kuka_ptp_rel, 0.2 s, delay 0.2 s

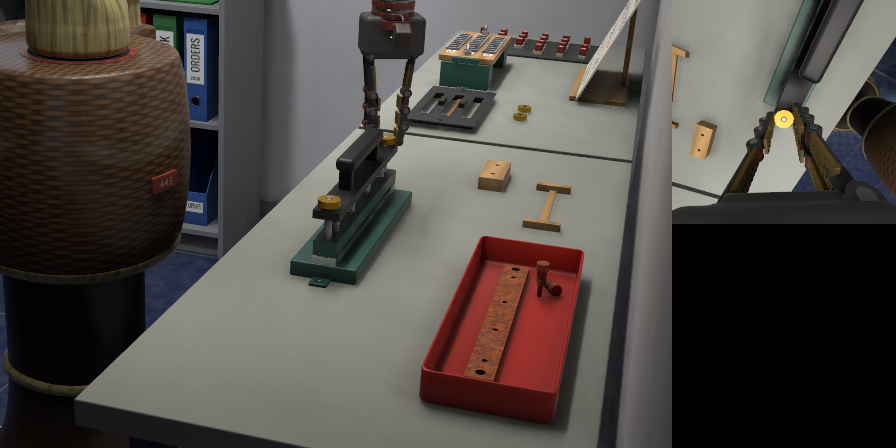R joints -17 11 38 98 0 32 -112, 512 150 118, 1 0 -100, -77 -64 0, 27. Torso joints 257. Base. Camera 1203 -1258 574, -45 82 -36, 87 49 5

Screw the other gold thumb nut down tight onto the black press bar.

PTP_REL {A1 -0.04, A2 0.00, A3 -0.05, A4 -0.02, A5 -0.09, A6 0.15, A7 25.37}
GRIP(19.6)
